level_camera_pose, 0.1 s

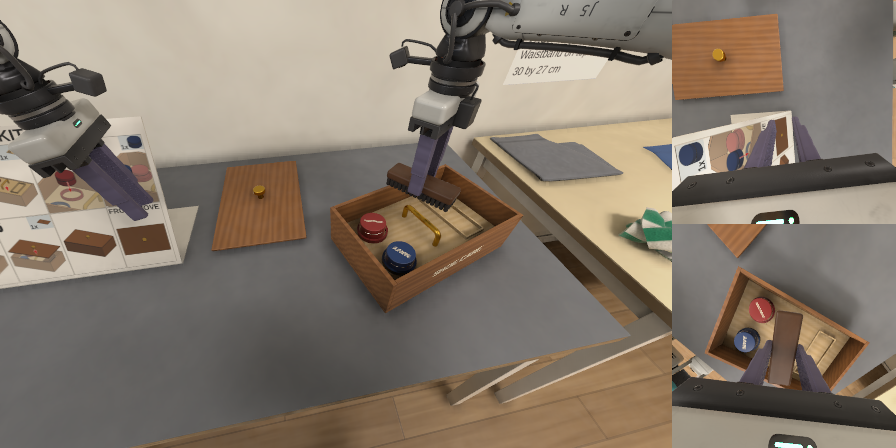R 166 300 403, 0 100 0, 65 1 76, 43. L -356 315 350, 17 98 4, 24 0 -97, 30. Base. Head 0 46. Camera 474, 0 72 69, 100 0 0
R541575351500600500565501576043 L411579338517598504524500403030 B500500500 E500500

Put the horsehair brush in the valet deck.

R555575356500600500578501563033
